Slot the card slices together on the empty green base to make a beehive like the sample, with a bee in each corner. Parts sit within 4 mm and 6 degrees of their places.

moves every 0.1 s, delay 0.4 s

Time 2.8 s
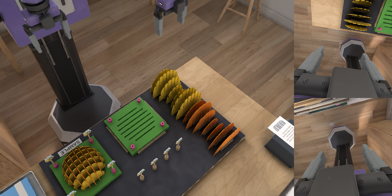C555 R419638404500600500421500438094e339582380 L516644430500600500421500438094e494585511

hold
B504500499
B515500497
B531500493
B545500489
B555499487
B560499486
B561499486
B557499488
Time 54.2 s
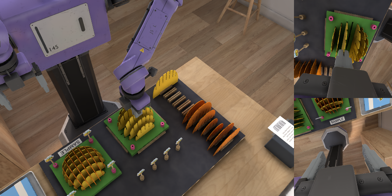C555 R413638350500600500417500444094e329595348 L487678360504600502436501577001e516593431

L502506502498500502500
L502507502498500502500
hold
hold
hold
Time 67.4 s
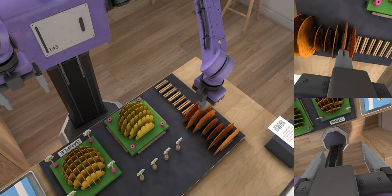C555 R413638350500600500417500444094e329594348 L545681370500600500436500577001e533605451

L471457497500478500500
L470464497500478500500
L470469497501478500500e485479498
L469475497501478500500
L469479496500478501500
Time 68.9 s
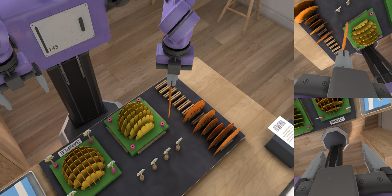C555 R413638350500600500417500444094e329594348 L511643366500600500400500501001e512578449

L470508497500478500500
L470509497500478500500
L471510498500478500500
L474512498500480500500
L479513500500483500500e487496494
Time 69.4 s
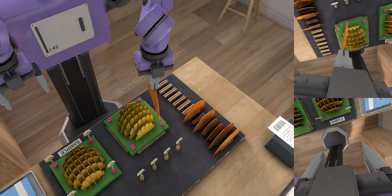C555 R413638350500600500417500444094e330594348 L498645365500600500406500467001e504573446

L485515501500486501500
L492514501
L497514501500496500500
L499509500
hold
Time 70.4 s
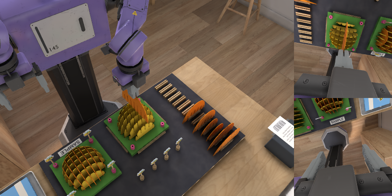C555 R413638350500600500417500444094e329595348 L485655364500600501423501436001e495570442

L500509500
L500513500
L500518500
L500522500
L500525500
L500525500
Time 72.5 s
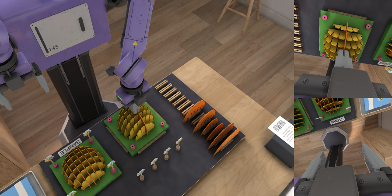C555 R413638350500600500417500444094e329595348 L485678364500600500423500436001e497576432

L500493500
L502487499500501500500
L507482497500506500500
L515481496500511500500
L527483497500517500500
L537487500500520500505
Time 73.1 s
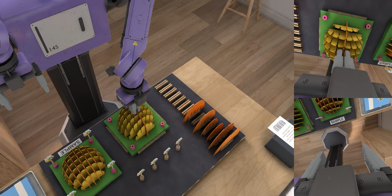C555 R413638350500600500417500444094e329595348 L485678364500600500423500436007e497576433

L545491503501522500500
L549495505501523500500e533515515
L550497507500523500500e533517516
L551499508500522500500e531518517
L551500509500522500500e527518516
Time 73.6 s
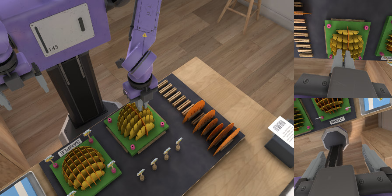C555 R412638350500600500417500444094e329595348 L492670363500600500413500450012e502576437

L552500509500522500500e525519515
L552500509500523499500e523519514
L553500509500522499500
L553500509500522499500
L553500509500522500500
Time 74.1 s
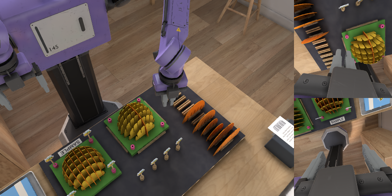C555 R413638350500600500417500444094e329595348 L517669366499600500401499486012e518585446

L553500509500523500500
L552501509500523499500
L552502508500522499500e513521503
L550505508500522499500e513523500
L549509507500522500500
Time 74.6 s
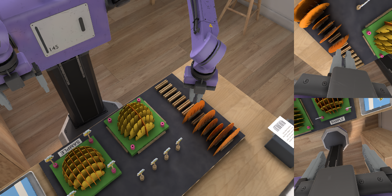C555 R413638350500600500417500444094e329595348 L540668370499600500402499520012e526593450

L547513505500522500500
L538517501500520500500
L528520498500516499500
L516519497499511499500
L507515497
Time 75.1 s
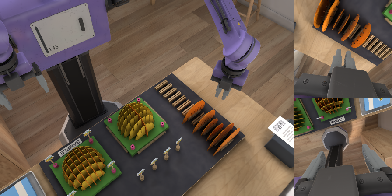C555 R413638350500600500417500444094e329594348 L560670374499600500413499549012e531601451

L502509499
hold
hold
hold
hold
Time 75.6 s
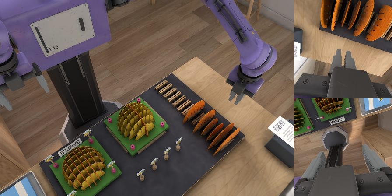C555 R413638350500600500417500444094e329594348 L572678373499600500426500567012e533609446

hold
B500500499
B502500489
B504500472
R499500499 L499500498 B507500456
L498500496501501500500 B507500453
B506500463
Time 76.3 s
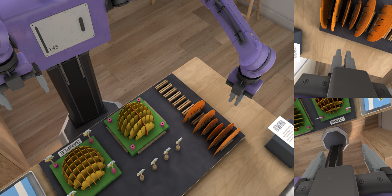C555 R413638350500600500417500444094e329594348 L572679373500600500426500567012e533609445

B503500482
R502499503 L502499504
hold
hold
hold
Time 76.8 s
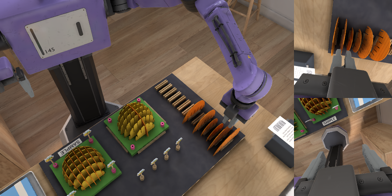C555 R400639347500600500410500456094e318595357 L561679348500600501436499577012e533609426

hold
hold
hold
hold
L500506501
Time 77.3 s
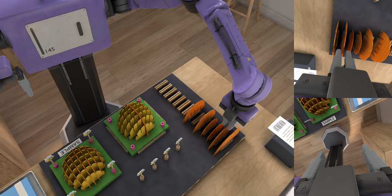C555 R401638348500600500410500455094e318594356 L562679350500600500436499577012e533609427

L500511501
L500515501
L500513501499499500500
L500510501
L500506501
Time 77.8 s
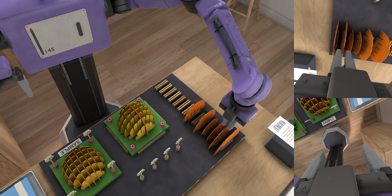C555 R401638348500600500410500455094e319594356 L562679350500600500436500577012e533609427

L500503500
hold
hold
L500500500500500500488
hold
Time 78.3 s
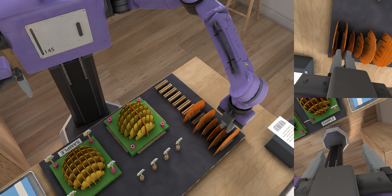C555 R401638348500600500410500455094e318594356 L562684350500600500435500576012e534611427

hold
hold
L500498500
L500493500
L500484500
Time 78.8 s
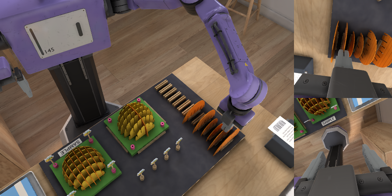C555 R401638348500600500410500455094e318594356 L562685350500600500435500576001e534611427

L499469501
L497456503500498500500
L491450508500492500500
L484451514501485500500e498475520
L476458516501480500500
L472465516501478500500
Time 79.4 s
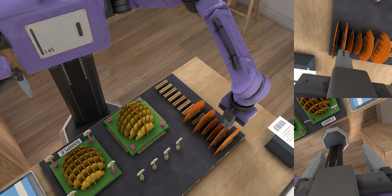C555 R401638348500600500410500455094e318594356 L562678350500600499435500576001e533609427

L468473513500477500500
L466477511500477501500
L465480510500477501500
L464482510501478501500
L463485510501478501500
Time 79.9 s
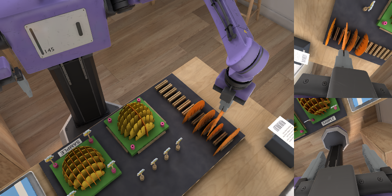C555 R401638348500600500410500455094e318594356 L554659356500600500419500558001e532598435

L463487509501478500500
L463489508500477500500
L462491508500478500500e487483508
L462494508500478501500
L462496508501478501500
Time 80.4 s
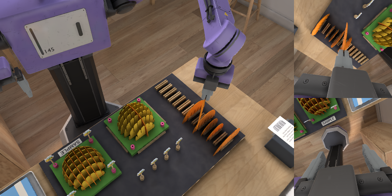C555 R401638348500600500410500455094e318594356 L538651360500600500404500528001e528588442

L462497507500478501500
L461499506500478500500
L460499506500478500500
L460500506500478500500e480484501
L460500506500478501500
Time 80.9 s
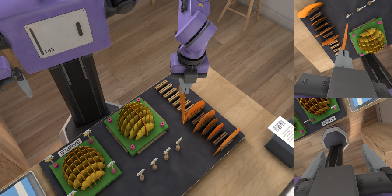C555 R401638348500600500410500455094e318594356 L522647363500600500400500494001e521580446

L460502505500478501500
L461505505500478501500
L462508505500479501500
L466513504500482501500
L473516502500486500500
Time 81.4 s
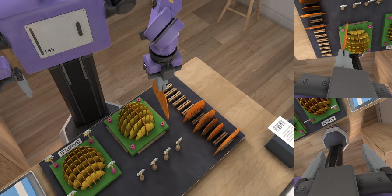C555 R401638348500600500410500455094e319594356 L502647366500600500409500458001e510571447

L483517501500492500500
L492514500
L498509500500499501500
hold
hold
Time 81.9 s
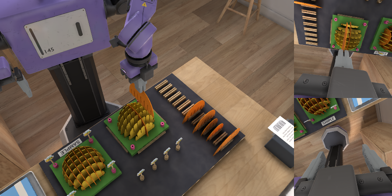C555 R401638348500600500410500455094e319594356 L489652367500600500422500437001e502567445

hold
L500500500
hold
L500503500
L499506500500500499500e502502497
L499510500
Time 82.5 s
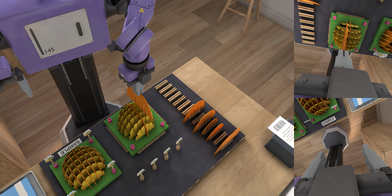C555 R401638348500600500410500455094e318594356 L488655367500600500424499436001e501567443

L499512500
L500517500
L500521500
L500524501
L500524500
L500524500
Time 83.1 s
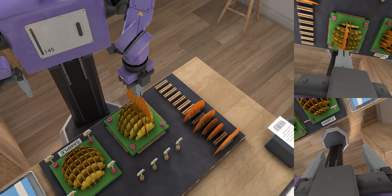C555 R401638348500600500410500455094e318594356 L488659367500600500424500436001e501567441

L500524500
L500524501
L500523500
L500519500
L500513500e503505492
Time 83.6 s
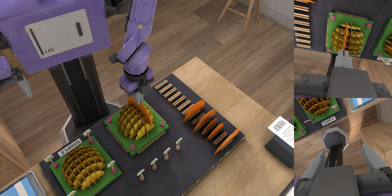C555 R401638348500600500410500455094e318594356 L488669367500600500424500436001e501569436

L500507500
hold
hold
hold
L500500500500500500510
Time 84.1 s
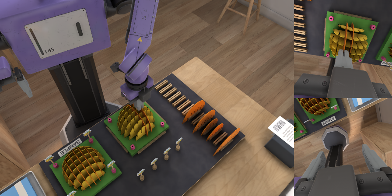C555 R401638347500600500410500455094e318594356 L488678367500600500424500436001e502571432

L500500500500500500507
hold
hold
L500498501
L500493500
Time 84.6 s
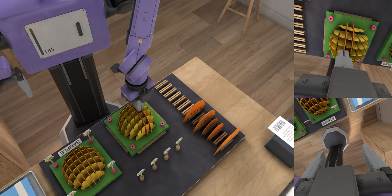C555 R401638348500600500410500455094e318594356 L488678367500600500423500436010e502571431

L501486499500502500500
L507480493500507500500
L514477488500512500500
L524480484500517500500
L531486484501520500505
L536492485500522500500
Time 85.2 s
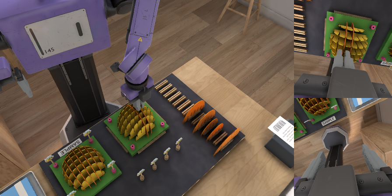C555 R401638348500600500410500455094e318594356 L488675367500600500423500437007e503571434

L538497487500523500500e526519500
L539499488500523500500e526520500
L540500489500523499500e524520500
L540500490500523499500e522519500
L541500490500522499500e520520500
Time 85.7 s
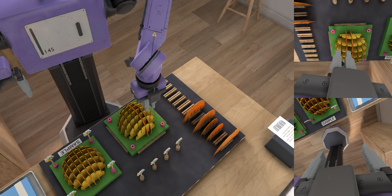C555 R401638347500600500410500455094e318594356 L500668360500600500408500460012e512576435

L541500490500522500500
L542501490500522500500
L542502491500523500500
L542502491500523499500
L542503491499523499500
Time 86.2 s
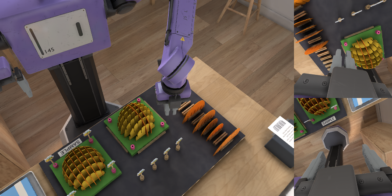C555 R401638348500600500410500455094e318595356 L517668356500600500400500494012e522585434

L542504491499522500500
L542505491500522500500
L543506491500522500500
L542508491500523499500
L542509491500523499500
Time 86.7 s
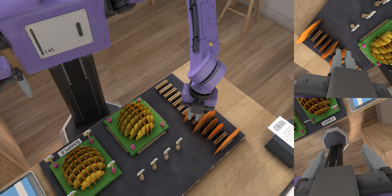C555 R401638348500600500410500455094e318595356 L534669352500600500403500525012e527592433

L540510491499522499500
L538511491499521500500
L532513491499518500500
L525513491500515499500
L515513494500509499500
